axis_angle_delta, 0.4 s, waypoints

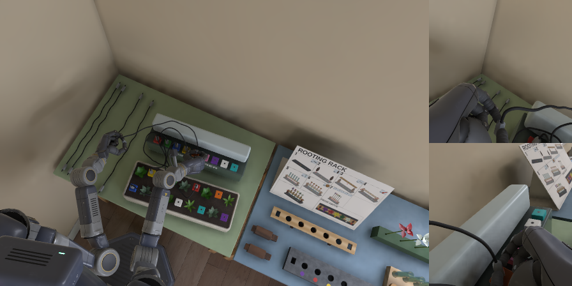R 644 -112 133, 72 26 -65, 34 -94 0, 2, tips 20 34 107, 18 57 108, 6 45 63, -10 43 56, -22 42 51. L 525 150 242, 60 -51 -61, -65 -76 0, 2, tips 18 -34 106, 18 -58 108, 7 -45 63, -10 -43 56, -22 -42 51. Base. Camera 200 -272 1477, 36 7 -93, 40 -91 8

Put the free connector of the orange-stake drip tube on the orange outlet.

right position: 0.0 0.2 -0.5; rotation: -0.36 -0.67 0.65 2.3; gripper: 0.0; thumb: 0.0 2.2 -1.5; index: 0.5 -2.0 -1.4; middle: 0.0 0.0 0.0; ring: 0.0 0.0 0.0; little: 0.0 0.0 0.0
left position: 0.1 0.0 0.0; gripper: 0.0; thumb: 0.1 -0.8 -0.4; index: 0.2 0.8 -0.5; middle: 0.0 0.0 0.0; ring: 0.0 0.0 0.0; little: 0.1 0.1 0.0
base: 0.0 0.0 0.0
